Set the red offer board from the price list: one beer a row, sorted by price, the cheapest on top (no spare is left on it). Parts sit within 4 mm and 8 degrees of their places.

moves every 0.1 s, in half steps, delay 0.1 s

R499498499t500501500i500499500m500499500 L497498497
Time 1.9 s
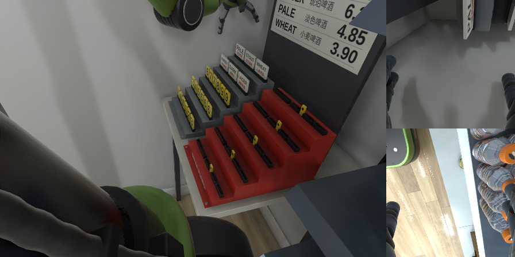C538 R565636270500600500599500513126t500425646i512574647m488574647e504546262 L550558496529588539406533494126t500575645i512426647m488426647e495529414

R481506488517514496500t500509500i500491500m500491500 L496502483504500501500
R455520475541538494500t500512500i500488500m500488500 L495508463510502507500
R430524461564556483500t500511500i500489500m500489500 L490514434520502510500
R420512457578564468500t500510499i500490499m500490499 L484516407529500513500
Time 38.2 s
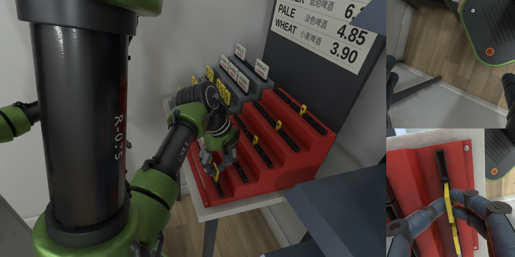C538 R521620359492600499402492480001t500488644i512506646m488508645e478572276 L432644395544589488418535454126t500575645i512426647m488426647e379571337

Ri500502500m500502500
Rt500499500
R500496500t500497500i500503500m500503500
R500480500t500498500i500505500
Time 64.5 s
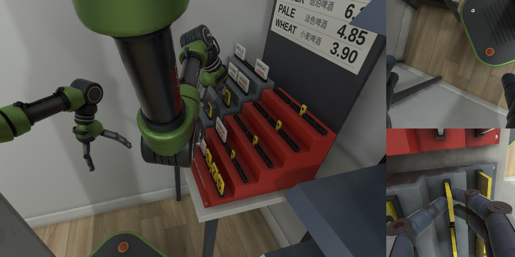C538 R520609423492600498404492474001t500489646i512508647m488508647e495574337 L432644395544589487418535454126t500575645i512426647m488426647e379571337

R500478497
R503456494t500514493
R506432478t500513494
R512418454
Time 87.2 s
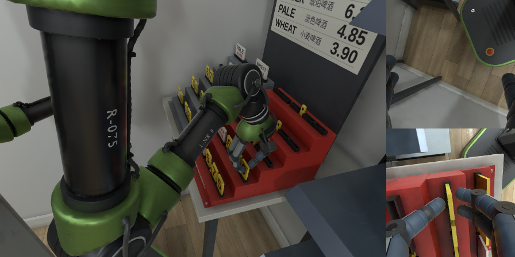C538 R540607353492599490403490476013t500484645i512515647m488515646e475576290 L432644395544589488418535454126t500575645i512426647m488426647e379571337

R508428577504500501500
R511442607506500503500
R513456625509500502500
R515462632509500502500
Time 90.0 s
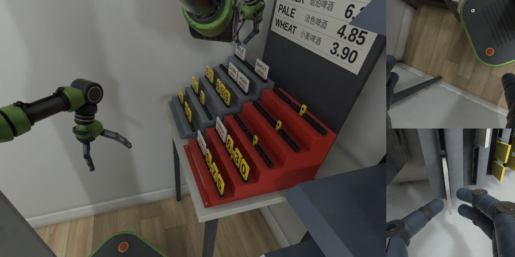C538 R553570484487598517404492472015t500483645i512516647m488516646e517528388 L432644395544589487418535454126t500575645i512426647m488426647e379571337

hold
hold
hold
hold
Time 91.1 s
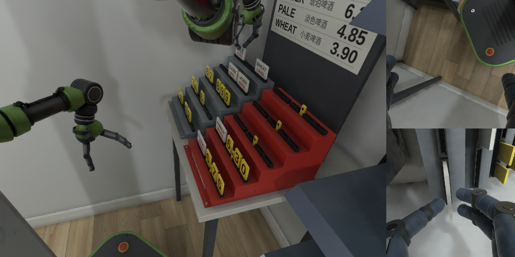C538 R553575483487598518404492472013t500485645i512514646m488515646e517530387 L432644395544589487418535454126t500575645i512426647m488426647e379571337

Rt500500501i500500501m500500501
Rt500503499i500497499m500498499
Rt500501501i500498501m500498501
Rt500503500i500495500m500496500
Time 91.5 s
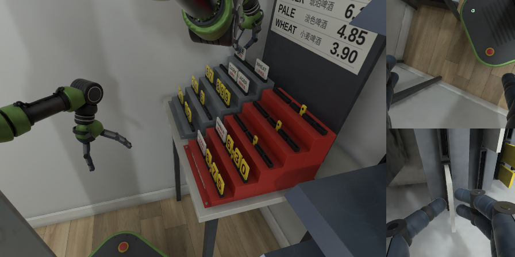C538 R554578483487598518404492472009t500487645i512512646m488513646e517530387 L432644395544589487418535454126t500575645i512426647m488426647e379571337

Rt500503501
Rt500504500i500495500m500495500
Rt500504500i500495500m500496500
Rt500499500i500500499m500496500
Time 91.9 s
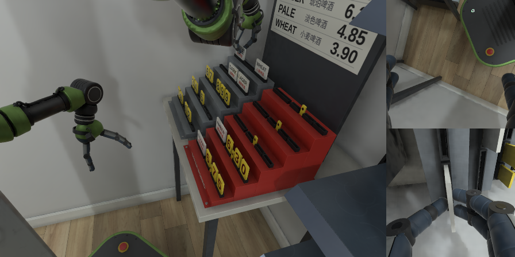C538 R554578483487598518404492472002t500489645i512509647m488509647e517530387 L432644395544589487418535454126t500575645i512426647m488426647e379571337

Rt500504498i500497498m500498499
Rt500510495i500493496m500494497
Rt500515493i500489495m500491495
Rt500514493i500488495m500490495
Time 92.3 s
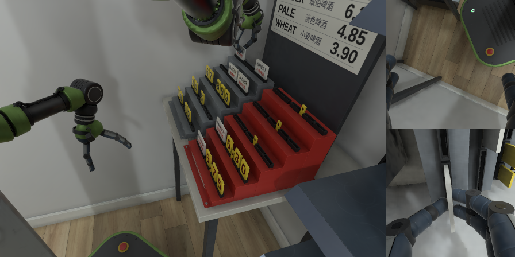C538 R554578483487598518404492472001t500490645i512508646m488508646e517530387 L432644395544589487418535454126t500575645i512426647m488426647e379571337

R500494497t500513494
R500476497
R500458492
R497442470
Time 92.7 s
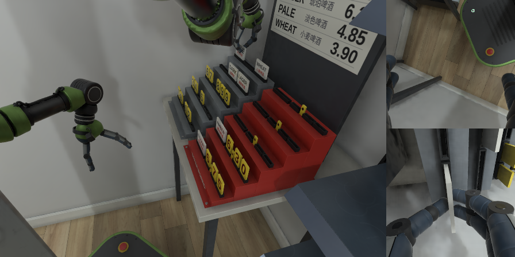C538 R554576483487598518404492472000t500491644i512508646m488508646e517530387 L432644395544589487418535454126t500575645i512426647m488426647e379571337

R493442442
R488460409
R484484383499500501500
R482504368
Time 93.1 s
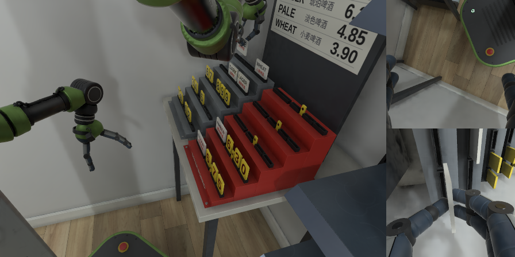C538 R553568474487597518404492472000t500491644i512508646m488508646e516537383 L432644395544589487418535454126t500575645i512426647m488426647e379571337

R483512363
R485516362499500504500
R483516363
R482516362
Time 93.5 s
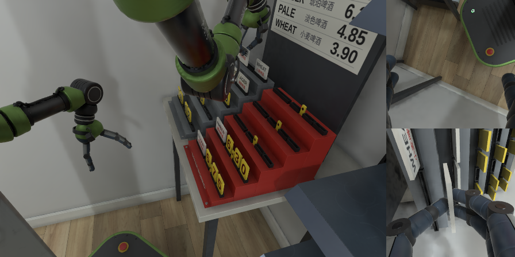C538 R550570452486597518404491472000t500491644i512508646m488508646e513554368 L432644395544589487418535454126t500575645i512426647m488426647e379571337

R483514363
R483514363
R483516363
R482522365497500503500
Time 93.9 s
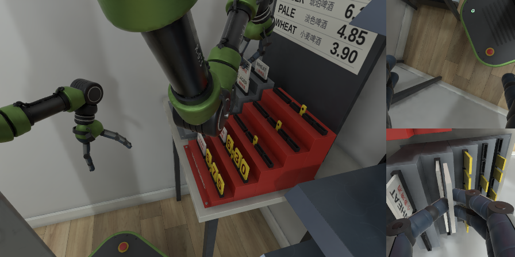C538 R547573427485597518404491472000t500491644i512508646m488508646e509568348 L432644395544589487418535454126t500575645i512426647m488426647e379571337

R482530368
R484546378
R486562390
R489576417
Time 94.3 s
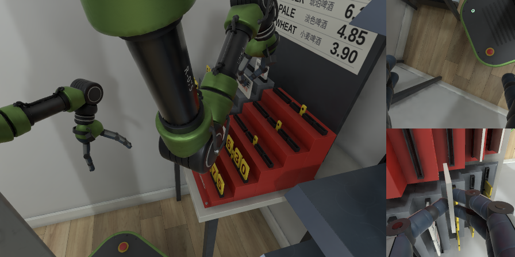C538 R545578408484597518404490472000t500491644i512508646m488508646e505574336 L432644395544589487418535454126t500575645i512426647m488426647e379571337

R492580444
R494572471
R498558485
R498536493
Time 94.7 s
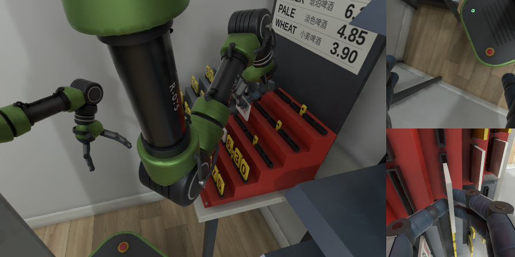C538 R544591399484597517405489472000t500491644i512508646m488508646e498578321 L432644395544589487418535454126t500575645i512426647m488426647e379571337

hold
hold
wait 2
R499502499
R499506499
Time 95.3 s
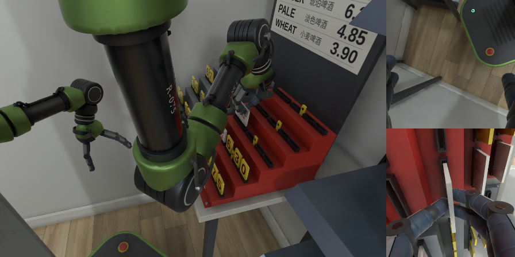C538 R544594399484597517404489472000t500491644i512508646m488508646e496578319 L432644395544589487418535454126t500575645i512426647m488426647e379571337

R500510497499500499500
R500512497
R500514497
R499514499500500497500
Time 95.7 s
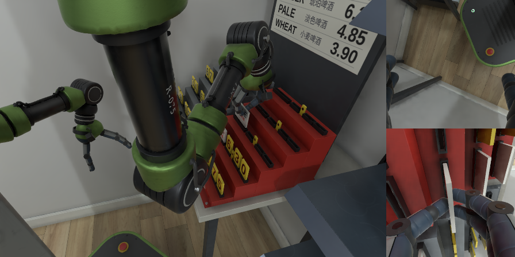C538 R544596399484597517404489472000t500491644i512508646m488508646e496578318 L432644395544589487418535454126t500575645i512426647m488426647e379571337

R499514499
R499514499
R500512497
hold
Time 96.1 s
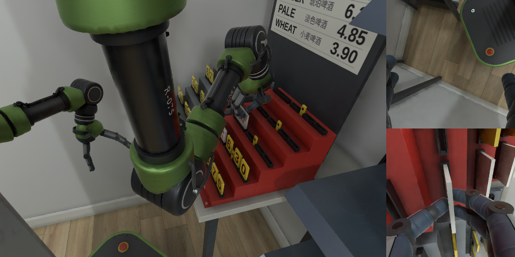C538 R544598399485598516404490473000t500491644i512508646m488508646e495578317 L432644395544589487418535454126t500575645i512426647m488426647e379571337

hold
Rt500512495m500489495
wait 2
Rt500508497i500493497m500493497
Rt500501500i500499500m500499500
Rt500499500i500501500m500501500
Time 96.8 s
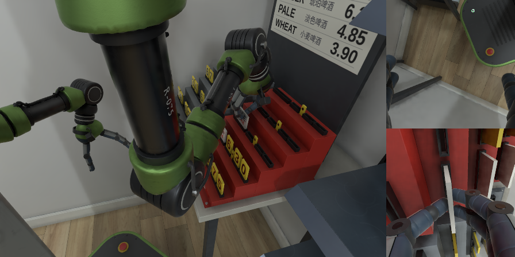C538 R544599399486598517404490472000t500491645i512508646m488508646e495578317 L432644395544589487418535454126t500575645i512426647m488426647e379571337

Rt500498500i500503500m500503500
Rt500497499i500503499m500503499
hold
Ri500503500m500502500
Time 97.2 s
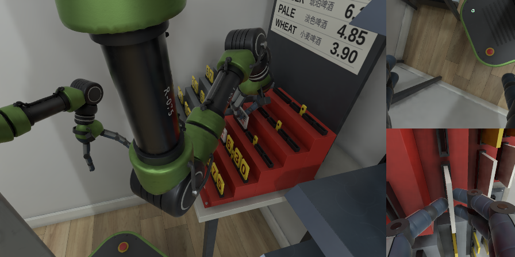C538 R544599399486598516404490473005t500488645i512510646m488510646e495578317 L432644395544589487418535454126t500575645i512426647m488426647e379571337

Rt500499501m500502501
R499490499t500497501i500504501m500504501
R497470500t500497501
R492448512t500497500
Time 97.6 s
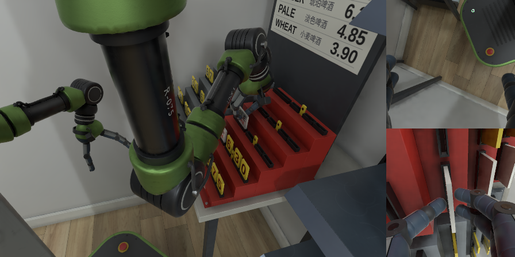C538 R544598398485598516404490473011t500485645i512514646m488514646e495578317 L432644395544589487418535454126t500575645i512426647m488426647e379571337

R481434536497500500500t500498500
R465438565494500497500i500501500m500501500
R449462595491500498500
R439488612490498496500
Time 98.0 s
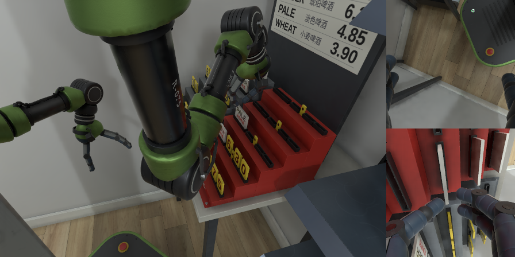C538 R540589405486598515404491473015t500483645i512515647m488516647e498577324 L432644395544589488418535454126t500575645i512426647m488426647e379571337

R434508621490498496500
R432516622491500498500
R432518622491500498500
R434518621491500498500
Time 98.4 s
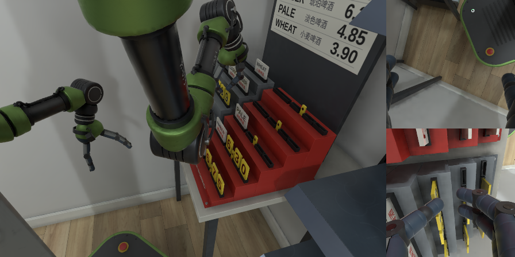C538 R528590428488599508404491473016t500483645i512516647m488516647e499572344 L432644395544589487418535454126t500575645i512426647m488426647e379571337

R435520622491500498500
R435520622493500496500
R435518622493500496500
R436520615493500496500
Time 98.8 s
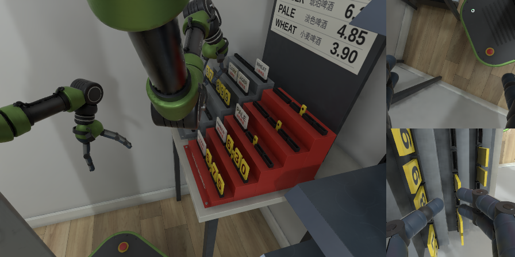C538 R519594446490599503404491473016t500483645i512516647m488516647e497565356 L432644395544589487418535454126t500575645i512426647m488426647e379571337

R444522603493500496500
R455528583494500497500
R469534555
R484534529
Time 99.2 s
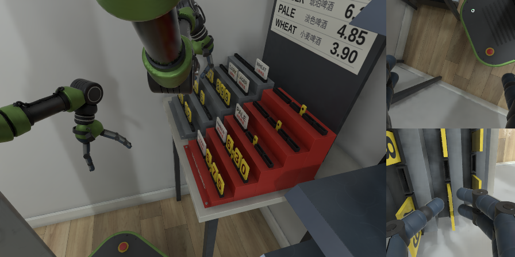C538 R509598463492600497404491474016t500483645i512516647m488516647e493554373 L432644395544589487418535454126t500575645i512426647m488426647e379571337

hold
R500510500
hold
hold
